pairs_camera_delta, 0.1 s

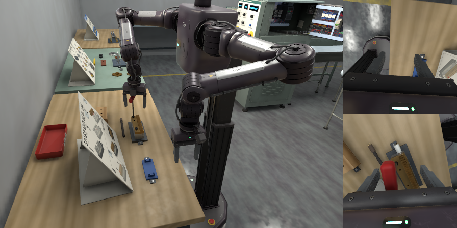R -193 -47 1265, -4 86 51, 100 8 -5, 90. L 54 158 859, -4 87 49, -96 9 -25, 64. Base. Camera 725, 4 -87 -49

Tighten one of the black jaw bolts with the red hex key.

R: position x=+20 y=-13 z=+17 rotation rx=-1.0 ry=-0.5 rz=-0.3 | L: position x=+0 y=-1 z=+0 rotation rx=-0.1 ry=+0.0 rz=+0.0 | base forward=+0 left=+0 turn_left=+0.0
